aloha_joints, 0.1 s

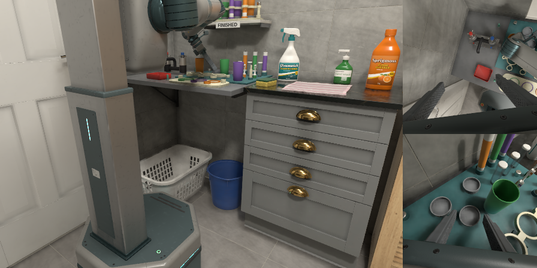R joints 99 -15 -118 56 -97 88 121, 743 63 923, 38 -45 -81, -77 -64 0, 66. L joints 158 28 -127 95 130 -103 70, 497 264 1335, 7 31 -95, 42 -87 -25, 128. Torso joints 665. Base. Camera -654 -836 1093, 76 55 -35, 58 -81 -1
[2.764, 0.485, -2.224, 1.651, 2.272, -1.802, 1.217, 1.00, 1.732, -0.265, -2.059, 0.970, -1.696, 1.534, 2.108, 0.52, 0.665, 0.000, 0.000, 0.000]

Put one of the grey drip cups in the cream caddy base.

[2.764, 0.485, -2.224, 1.651, 2.272, -1.802, 1.216, 1.00, 1.708, -0.258, -2.073, 0.954, -1.711, 1.513, 2.098, 0.52, 0.665, 0.000, 0.000, 0.001]
